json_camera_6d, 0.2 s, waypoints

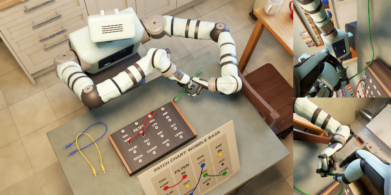R 164 -48 1382, 20 46 87, 85 36 -39, 12, tips 13 22 104, 12 57 105, 5 36 63. L 171 -22 1432, -73 62 29, 56 78 -26, 0, tips 15 -29 90, 16 -46 92, 6 -38 53. Base. Camera 1414, -2 -45 -89
{"right": {"position": [0.164, -0.048, 1.382], "rotation": [0.487, -0.815, 0.313, 0.849, 0.358, -0.389], "gripper": 0.012, "thumb": [0.013, 0.022, 0.104], "index": [0.012, 0.057, 0.105], "middle": [0.005, 0.036, 0.063]}, "left": {"position": [0.171, -0.022, 1.432], "rotation": [0.390, 0.022, 0.920, 0.564, 0.784, -0.258], "gripper": 0.000, "thumb": [0.015, -0.029, 0.090], "index": [0.016, -0.046, 0.092], "middle": [0.006, -0.038, 0.053]}, "base": [0.000, 0.000, 0.000]}

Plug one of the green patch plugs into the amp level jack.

{"right": {"position": [0.168, -0.047, 1.395], "rotation": [0.497, -0.814, 0.302, 0.842, 0.367, -0.395], "gripper": 0.012, "thumb": [0.013, 0.022, 0.104], "index": [0.013, 0.057, 0.105], "middle": [0.005, 0.036, 0.063]}, "left": {"position": [0.164, -0.012, 1.434], "rotation": [0.367, 0.046, 0.929, 0.567, 0.781, -0.262], "gripper": 0.000, "thumb": [0.016, -0.035, 0.087], "index": [0.017, -0.040, 0.088], "middle": [0.006, -0.037, 0.053]}, "base": [0.000, 0.000, 0.000]}
